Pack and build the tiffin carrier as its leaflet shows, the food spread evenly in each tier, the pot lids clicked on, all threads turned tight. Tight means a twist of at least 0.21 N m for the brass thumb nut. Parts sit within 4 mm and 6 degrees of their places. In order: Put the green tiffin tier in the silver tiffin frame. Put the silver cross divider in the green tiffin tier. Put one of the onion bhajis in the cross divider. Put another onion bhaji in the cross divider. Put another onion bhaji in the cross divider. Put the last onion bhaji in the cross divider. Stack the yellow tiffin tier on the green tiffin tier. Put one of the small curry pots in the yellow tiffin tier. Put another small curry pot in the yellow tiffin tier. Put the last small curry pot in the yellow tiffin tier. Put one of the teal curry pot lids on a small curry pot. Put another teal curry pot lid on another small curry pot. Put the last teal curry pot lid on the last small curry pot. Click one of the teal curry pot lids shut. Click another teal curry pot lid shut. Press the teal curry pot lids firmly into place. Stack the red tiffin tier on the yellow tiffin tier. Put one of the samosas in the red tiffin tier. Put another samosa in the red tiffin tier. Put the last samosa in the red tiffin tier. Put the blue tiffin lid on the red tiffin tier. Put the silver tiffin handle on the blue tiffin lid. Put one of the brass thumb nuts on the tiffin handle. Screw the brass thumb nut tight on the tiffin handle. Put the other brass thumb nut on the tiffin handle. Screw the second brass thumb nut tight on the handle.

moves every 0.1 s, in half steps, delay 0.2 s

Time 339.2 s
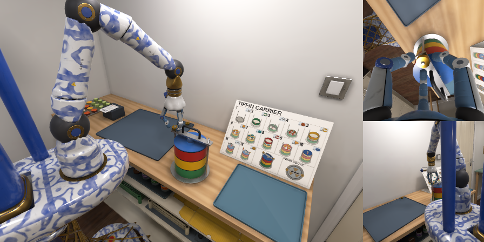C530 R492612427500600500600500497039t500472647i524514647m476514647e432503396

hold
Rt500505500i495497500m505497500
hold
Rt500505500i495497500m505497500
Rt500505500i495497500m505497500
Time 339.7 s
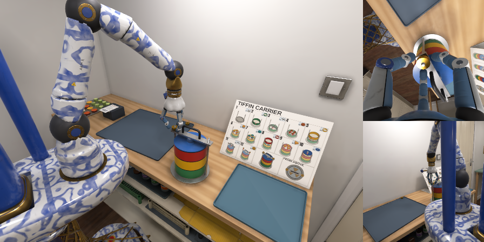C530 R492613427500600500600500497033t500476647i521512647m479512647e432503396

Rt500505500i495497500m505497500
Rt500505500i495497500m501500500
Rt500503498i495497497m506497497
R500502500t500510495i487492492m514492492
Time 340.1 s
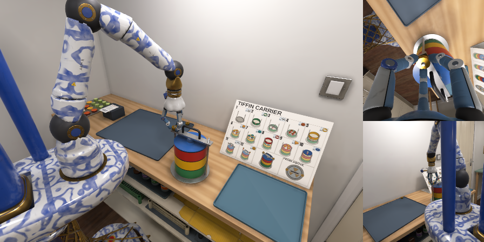C530 R492612427500600500600500497025t500480647i518510648m481511648e432503396

Rt500512494i484491490m518489490
Rm517490491
Ri485492492
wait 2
R500498500500520500500
R500498500500540500500
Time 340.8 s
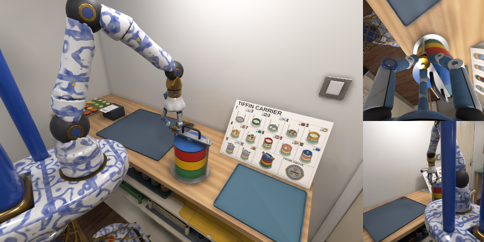C530 R492613427500600500600500497023t500481646i517509646m482510646e432503396

R500500500500548500500
R500500500500548500500t500513494i482494491m515487491
R500498500500548500500t500514493i479494490m515485490
R501498502500548500500t500516492i477493488m516482488
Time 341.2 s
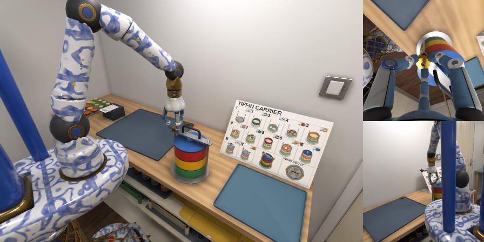C530 R492613426499600500594501467023t500481646i518507646m485513646e432503397

R501498502500550500500t500517492i475493487m517481488
R501498502500546500500m516481488
R501498502500530500500i475494487m515480488
Ri475495487m514478488
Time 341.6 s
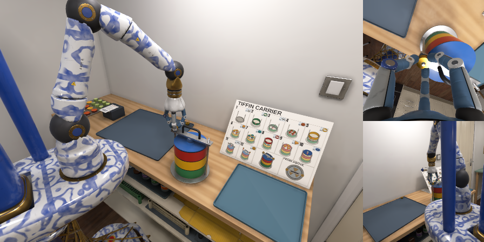C530 R492613426499600500578501438022t500481646i518507646m486514646e431503398

hold
Ri474496488m514476488
Rt500513494i482493491m513484491
Rt500504499i493499498m504494498
Rt500499500i501500500m499500500
Rt500499500i501501500m499500500
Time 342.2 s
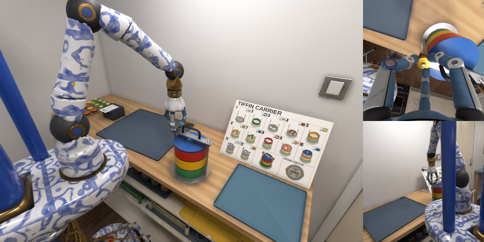C530 R492613426499600500575501434023t500481646i519506646m486514646e431503398

Rt500498500i501501500m498500500
R500500500t500498499i502502499m498500499
Rt500495500i504504500m494501500
Rt500495500i503505500m493500500
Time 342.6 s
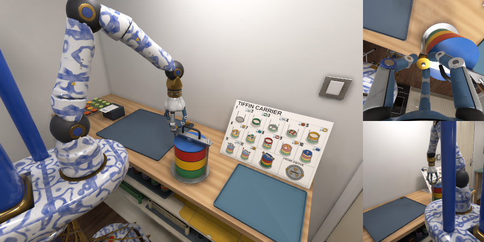C530 R492613427499600500575501434028t500478647i520507646m484516647e431503398

Rm493498500
Ri501503500m496498500
Rm499498500
Ri500501500m500499500
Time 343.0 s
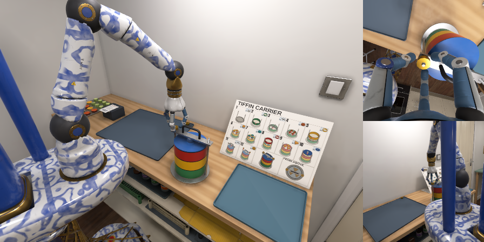C530 R492613427499600500575501434038t500473647i523512646m477515646e431503398

R500498500
R500490500
R500482500
R500486500
hold
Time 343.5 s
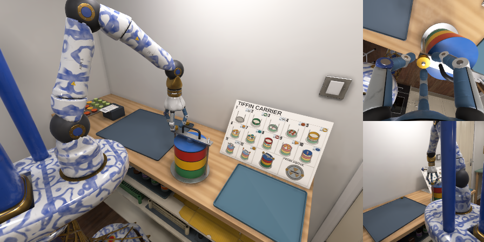C530 R492611427499600500575500434038t500473647i523513646m477514646e431503398

R500500500
hold
R500494500t500498500i502501500m498500500
R500470500
R499446504501498498500
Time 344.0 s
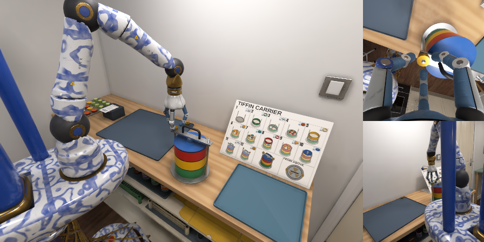C530 R492610427499600500575500434038t500473647i523513646m477514646e430503397

R503446526501486498500
R509464554502470499500
R514484571502462499500
R514494571503462497500
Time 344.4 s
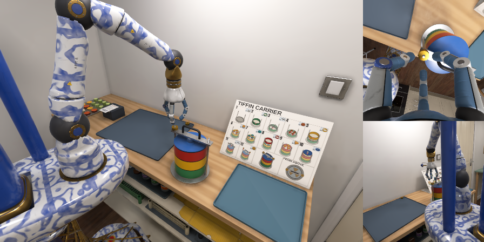C530 R492601430501600501579500439041t500471647i525514646m475514646e428502396

R512498570503462495500
R512502570503462497500
R513506569503462497500
R513508569505462495500
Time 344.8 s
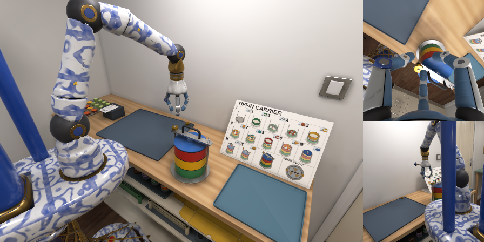C530 R495599445502600502593499463042t500471647i525514646m475514646e432505402

R512510571505462495500
R512512571503462495500
R513514569503462495500
R513516569503462495500
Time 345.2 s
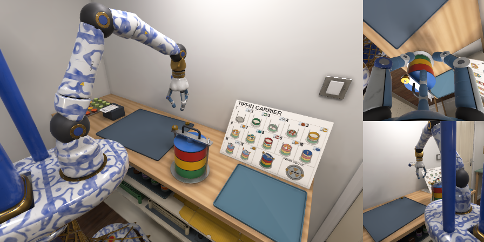C530 R498601458503600505599497487042t500471647i525514646m475514646e436508408

R512520570503462495500
R512524570502462493500
R512528571502460493500
R512532570502462493500
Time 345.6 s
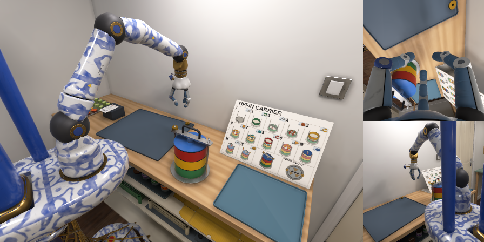C530 R501605475505600507598494518042t500471647i525514646m475514646e443517418

R513536569502462493500
R513540569502462493500
R514546571502462493500
R512552571502462493500
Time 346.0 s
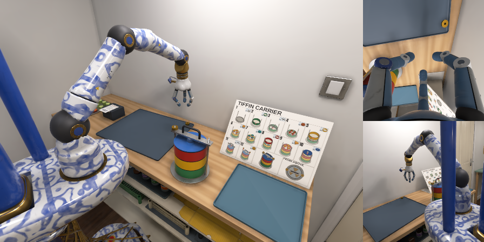C530 R504612490507599509589490545042t500471647i525514646m475514646e448527427

R512562570502462493500
R512572570502462491500
R513586567502464491500
R511594561502468493500
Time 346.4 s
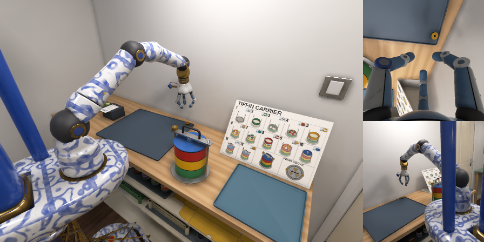C530 R506624504508599511573487567042t500471647i525514646m475514646e453543436

R509600547502474493500
R505598534503482495500
R504580520503490497500
R503560510501496498500
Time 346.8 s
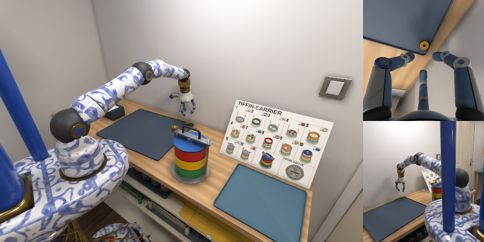C530 R509644515510599513556484581042t500471647i525514646m475514646e456564444

R502532501
hold
R500500500
hold
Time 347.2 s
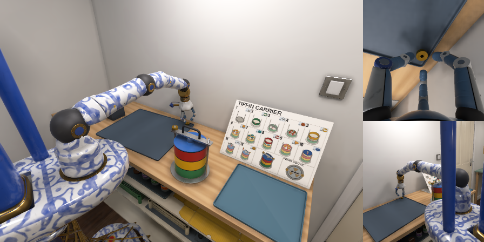C530 R509654517510599514554483583042t500471647i525514646m475514646e457570445

R500502500
R502512499
R502526499
R502532499
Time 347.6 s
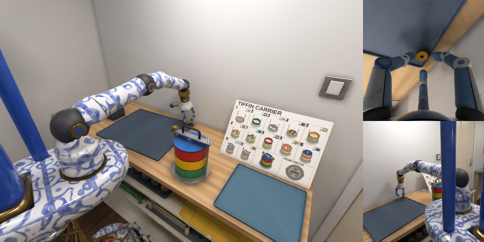C530 R509655517510598514554482583042t500471647i525514646m475514646e457571445

R500526500
R500514500
R500504500
hold
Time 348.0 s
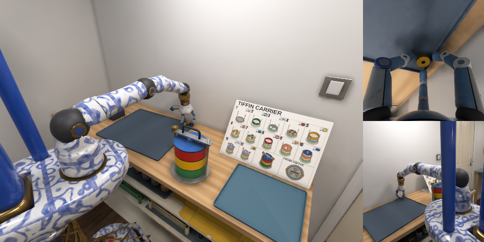C530 R509661517510598514554483583042t500471647i525514646m475514646e457575445

hold
R492500486495500504500t500503500i498499500m502499500
R482502472490500507500t500505500i496498500m504498500
R478502467488500510500m504498500
R476502465486500510500t500502499i497499499m503499499
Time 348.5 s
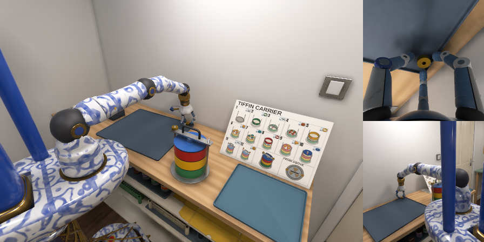C530 R508661515509599512554485583040t500472647i525514646m476514646e457573445

R478500467486500510500t500506498i493496497m507496497
R479502469486500508500t500501500i499500500m501499500
R486500481491500507500t500504499i496498499m504497499
Rt500506498i493496497m507496497
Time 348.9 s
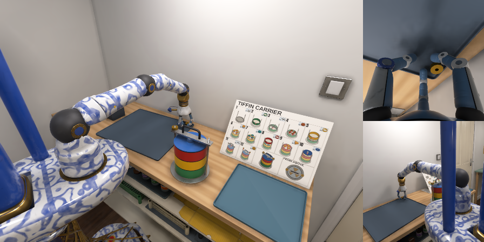C530 R503661508502600503554496584028t500478645i519511645m481511645e457570444

Rt500498501i502501501m498501501
Rm496503502
Rt500498502i503502503m497502503
Rt500504500i498499501m502499501
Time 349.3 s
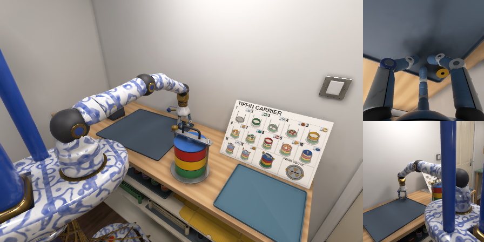C530 R502661507500600501554500584019t500482645i515509644m485508644e457570444

Rt500505500
Rt500505500i496498500m504498500
Rt500504500i496498500m504498500
Rt500505500i496498500m504498500
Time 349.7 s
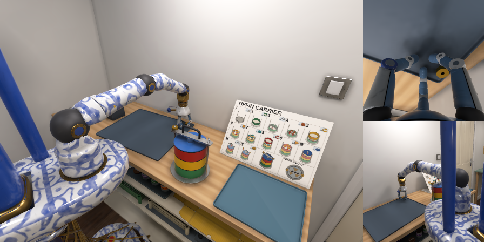C530 R502661507500600500554500584022t500482646i517510646m483510646e457570444

Rt500505500i496497500m504498500
Rt500504500i496497500m504497500
Rt500504500i496497500m504497500
Rt500505500i496498500m505497500
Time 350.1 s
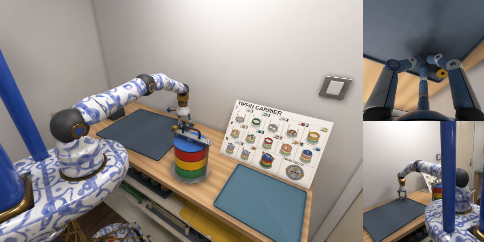C530 R502661507500600500554500584012t500488646i513507647m487507647e457570444

Ri496498500m505498500
Rt500505500i495498500m505498500
Rt500504500i495497500m505497500
Rt500502499i497498499m503498499
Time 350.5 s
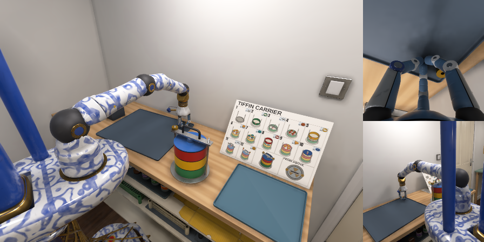C530 R502661507500600500554500584002t500492647i509505647m492505647e457570444

Rt500505497i494496496m507496496
Rt500506497i494496496m507495496
Rt500506498m507496496
hold
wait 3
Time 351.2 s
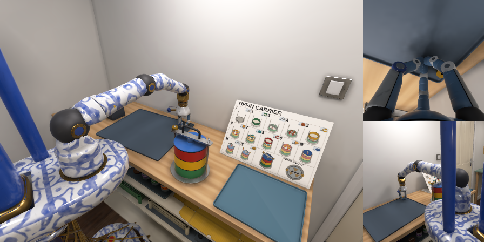C530 R502661507500600500554500584000t500494647i507504647m494504648e457570444

Rt500502498i497498498m504497497
Rt500492499i505503499m494503499
Rt500483499i515509500m484509499
Rt500479500i518510500m481511500
Rm485508500
Ri508504500
hold
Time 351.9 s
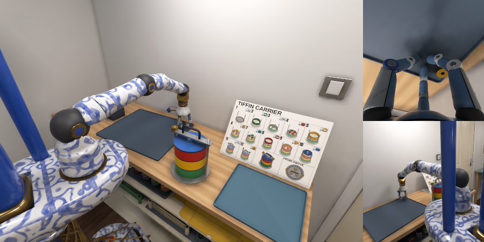C530 R502661507500600500554500584025t500479647i517510647m483510647e457570444

hold
hold
hold
R500478500500498500500
R499460498500494500500
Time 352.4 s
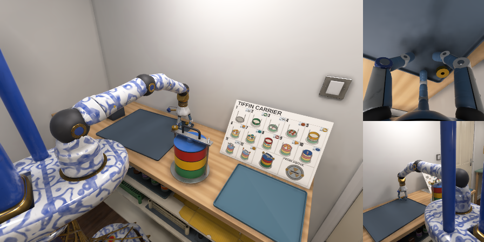C530 R502661507500600500554500584042t500471647i525514647m475514646e457570444

R499458498500486500500
R499472498500480500500
R502492499498482501500
R500504500498486501500
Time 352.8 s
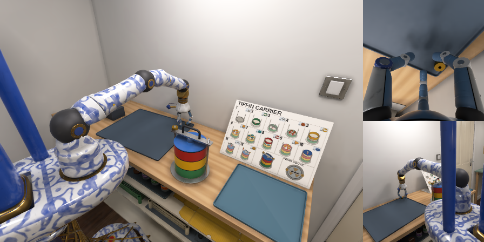C530 R502655507500600501549499587042t500471647i525514647m475514646e457566444

R500508500500492500500
hold
hold
hold
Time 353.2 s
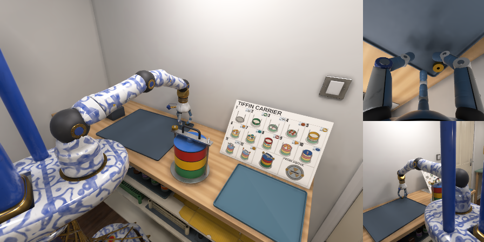C530 R502655507500600500541500591042t500471647i525514647m475514646e457566444

R504482507501504498500
R508468514505508496500
R515470525510514493500
R522482533516520491500
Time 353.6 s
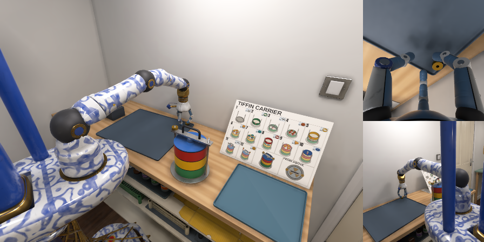C530 R503652508501600502543498590042t500471647i525514647m475514646e457565443

R523496537516520491500
R522508533514518492500
R517520524511512495500
R510526514507508496500
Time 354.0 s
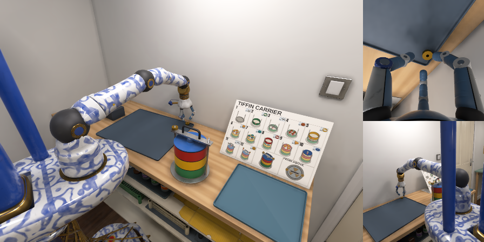C530 R508650515508599511555486583042t500471647i525514647m475514646e457567444

R506518507505504496500
hold
hold
hold
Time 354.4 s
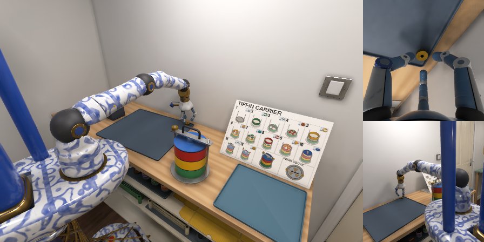C530 R509654517511598514557482580042t500471647i525514647m475514646e457570445

R500514500
R500528500
R500534500
R500526500
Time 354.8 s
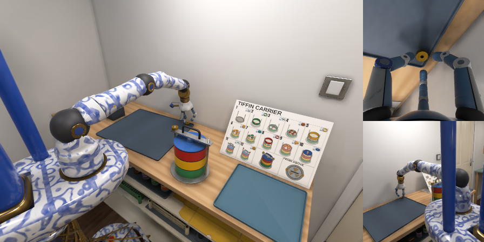C530 R509657517511598514557482580042t500471647i525514647m475514646e457571445

R500516500
hold
hold
hold
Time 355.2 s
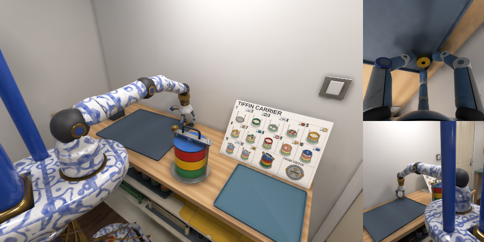C530 R509661517511598515557482580042t500471647i525514647m475514646e457574445

R493500490495500504500t500505500i496498500m504498500
R486500479491500507500
R482500474490500507500i496498500m504498500
R482500474490500507500t500503499i496498499m504498499
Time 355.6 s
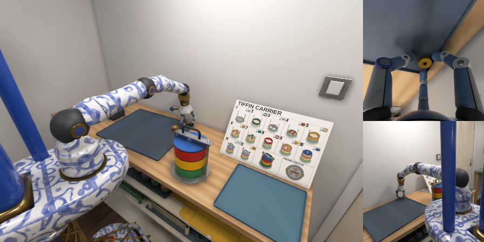C530 R508661515509599512558485580036t500475647i523513647m477513646e457573445

R482500474490500509500t500500499i499499500m501499500
R484502473490500509500t500499500
R484502473490500507500t500499500
R485502477490500507500
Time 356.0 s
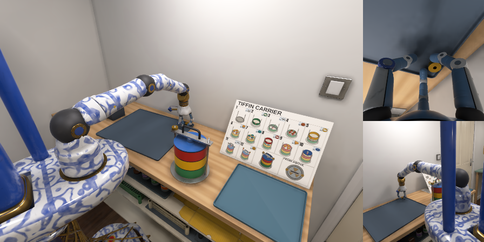C530 R504661510503600505558494581031t500476646i521512646m479512646e457571445

R490498486
hold
hold
hold
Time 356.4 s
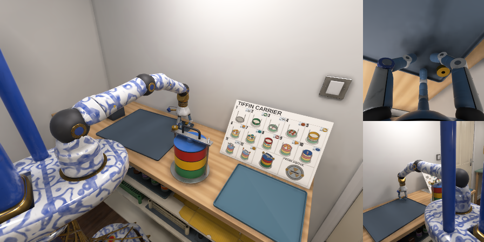C530 R502661507500600501558500581032t500476646i521512647m479512646e457570444

Rt500502500i497499500m502499500
Rt500504500i495498500m504498500
Rm504498500
Rt500504500i495497500m504498500
Rt500504500i496497500m504498500
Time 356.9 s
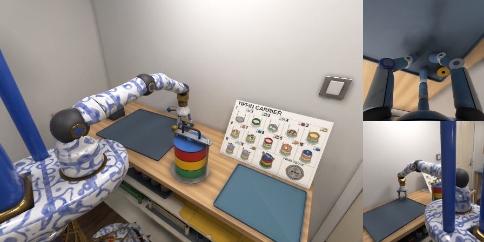C530 R502661507500600500558500581027t500479646i518511647m481511646e457570444

Rt500504500i496497500m504498500
Rt500504500i495497500m504498500
Rt500504501i495497500m504498500
Rt500504501i495497500m504498500
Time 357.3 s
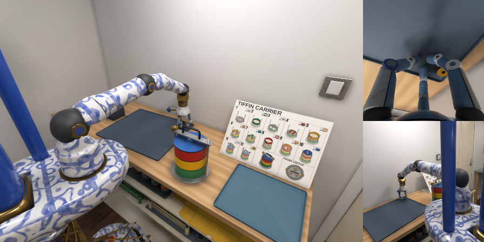C530 R502661507500600500558500581015t500484646i513507647m486508647e457570444

Rt500504500i495497500m504497500
Rt500506500i495497500m504497500
Rt500506500i495497500m504497500
Rt500505500m505498500
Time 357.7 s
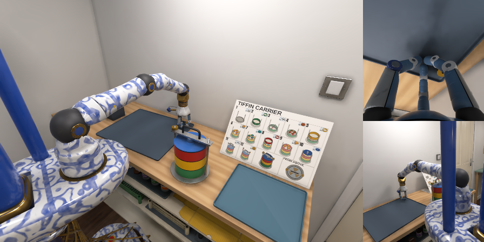C530 R502661507500600500558500581006t500488647i508504647m490506647e457570444

Rt500505499m505498499
Rt500504498i494497497m504498498
Rt500506497i493496495m506497496
Ri493496496
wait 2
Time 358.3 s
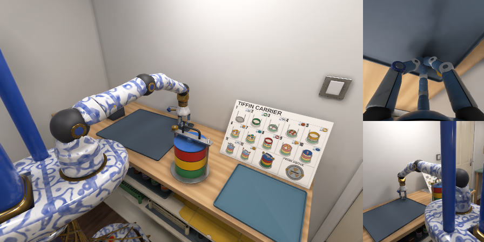C530 R502661507500600500558500581000t500493647i506504648m493504647e457570444

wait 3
Rt500503498i496497497m503498498
Rt500492500i506503499m495503500
Rt500482500i516509499m485508500
Rt500482499i519511499m483510500
Rt500485500
hold
hold
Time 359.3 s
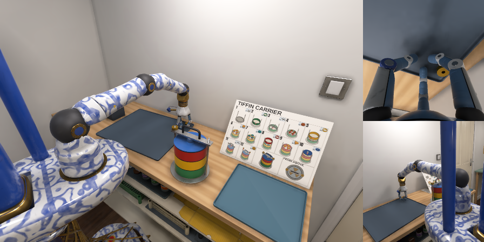C530 R502661507500600500558500581034t500475646i522513646m478512646e457570444

Rt500499500
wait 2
R499480498500498500500
R499460498500494500500
R500458500500488500500
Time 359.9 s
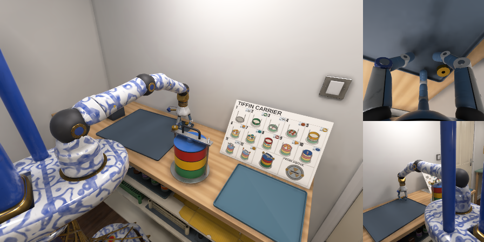C530 R502661507500600500558500581042t500471647i525515646m475514647e457569444

R500472500498482501500
R500494500498482501500
R500506500500486500500
hold
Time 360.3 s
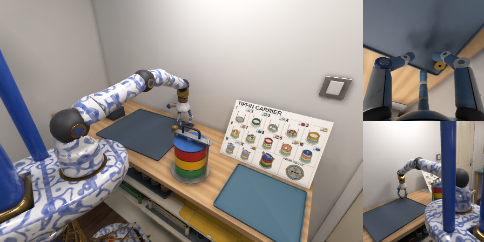C530 R502654507500600500550500587042t500471647i525515646m475514647e457566444

hold
hold
R507482510503502497500
R515466523509506493500
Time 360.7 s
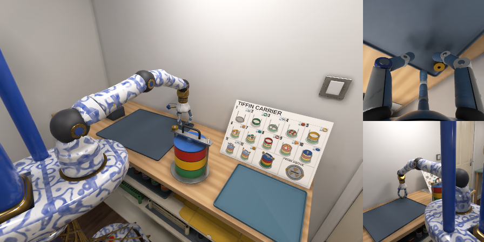C530 R502655507500600500546500589042t500471647i525515646m475514647e457566444

R523472537514510490500
R530494546518512489500
R526516540514510492500
R515526525511506495500
